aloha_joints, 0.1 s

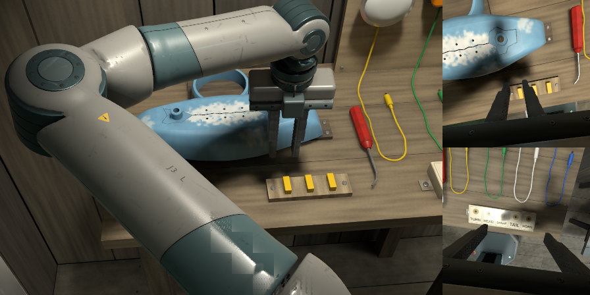R joints 103 44 -85 122 -74 97 -100, 485 -192 153, 0 0 -100, 0 -100 0, 128. L joints 108 48 -106 117 99 -82 64, 536 241 75, 1 0 -100, -6 -100 0, 28. Torso joints 591. Camera -53 378 770, 65 -3 -76, -7 -100 -2
[1.887, 0.832, -1.852, 2.043, 1.728, -1.435, 1.112, 0.22, 1.801, 0.770, -1.483, 2.137, -1.298, 1.688, -1.750, 1.00, 0.591]

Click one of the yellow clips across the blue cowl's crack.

[1.856, 0.866, -1.869, 2.165, 1.680, -1.402, 1.265, 0.22, 1.801, 0.770, -1.483, 2.137, -1.298, 1.688, -1.750, 1.00, 0.592]
